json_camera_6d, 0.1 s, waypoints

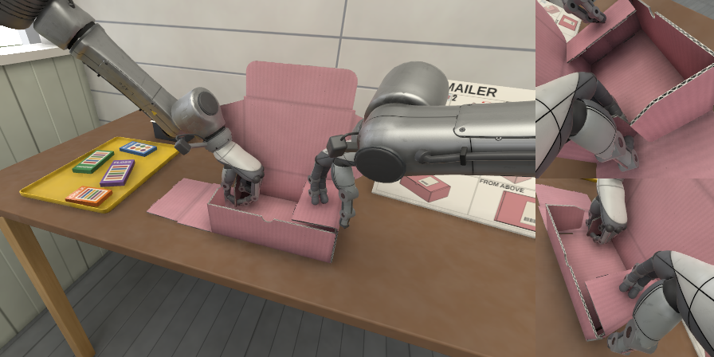R 111 52 517, 0 89 45, -32 -43 84, 62, tips 12 11 134, 26 90 136, 7 88 135, -11 43 72. L -60 60 677, -8 85 52, -97 -18 14, 0, tips 17 -32 121, 22 -45 119, 7 -48 68, -11 -47 60. Base. Camera 411, 3 -85 -52
{"right": {"position": [0.111, 0.052, 0.517], "rotation": [-0.947, 0.142, -0.287, -0.320, -0.429, 0.845], "gripper": 0.062, "thumb": [0.012, 0.011, 0.134], "index": [0.026, 0.090, 0.136], "middle": [0.007, 0.088, 0.135], "ring": [-0.011, 0.043, 0.072]}, "left": {"position": [-0.060, 0.060, 0.677], "rotation": [-0.209, 0.500, -0.841, -0.974, -0.179, 0.135], "gripper": 0.000, "thumb": [0.017, -0.032, 0.121], "index": [0.022, -0.045, 0.119], "middle": [0.007, -0.048, 0.068], "ring": [-0.011, -0.047, 0.060]}, "base": [0.000, 0.000, 0.000]}

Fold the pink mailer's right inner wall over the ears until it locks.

{"right": {"position": [0.111, 0.055, 0.518], "rotation": [-0.950, 0.138, -0.281, -0.313, -0.425, 0.849], "gripper": 0.066, "thumb": [0.012, 0.011, 0.134], "index": [0.026, 0.090, 0.136], "middle": [0.007, 0.095, 0.136], "ring": [-0.011, 0.043, 0.072]}, "left": {"position": [-0.061, 0.065, 0.678], "rotation": [-0.211, 0.503, -0.838, -0.975, -0.174, 0.141], "gripper": 0.000, "thumb": [0.019, -0.056, 0.113], "index": [0.025, -0.031, 0.107], "middle": [0.007, -0.048, 0.068], "ring": [-0.011, -0.047, 0.060]}, "base": [0.000, 0.000, 0.001]}
